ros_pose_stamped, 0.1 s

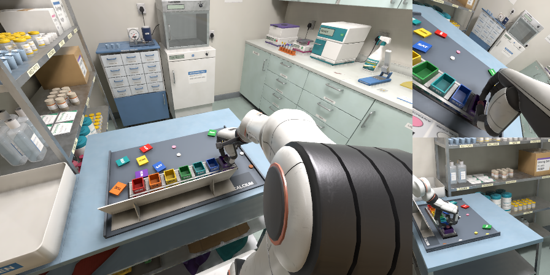R 516 -145 54, 0 0 -100, 100 0 0, 4, tips 25 47 155, 26 82 157, 9 63 95, -14 59 85, -30 57 77. Base. Camera 21 126 632, 72 -27 -64, -34 -94 0
pose: {position: {x: 0.5162, y: -0.1450, z: 0.0540}, orientation: {x: -0.708, y: -0.706, z: 0.001, w: 0.001}}
gripper: {position: 0.0039}
thumb: {thumb_x: 0.0247, thumb_y: 0.0470, thumb_z: 0.1551}
index: {index_x: 0.0261, index_y: 0.0816, index_z: 0.1573}
middle: {middle_x: 0.0089, middle_y: 0.0628, middle_z: 0.0955}
ring: {ring_x: -0.0142, ring_y: 0.0589, ring_z: 0.0853}
little: {little_x: -0.0303, little_y: 0.0573, little_z: 0.0770}
base: {forward: 0.0000, left: 0.0000, turn_left: 0.000}

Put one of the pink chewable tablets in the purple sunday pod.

pose: {position: {x: 0.5166, y: -0.1454, z: 0.0538}, orientation: {x: -0.708, y: -0.706, z: 0.001, w: 0.001}}
gripper: {position: 0.0000}
thumb: {thumb_x: 0.0249, thumb_y: 0.0507, thumb_z: 0.1537}
index: {index_x: 0.0266, index_y: 0.0786, index_z: 0.1565}
middle: {middle_x: 0.0089, middle_y: 0.0629, middle_z: 0.0957}
ring: {ring_x: -0.0145, ring_y: 0.0590, ring_z: 0.0855}
little: {little_x: -0.0295, little_y: 0.0569, little_z: 0.0774}
base: {forward: -0.0001, left: 0.0000, turn_left: 0.000}
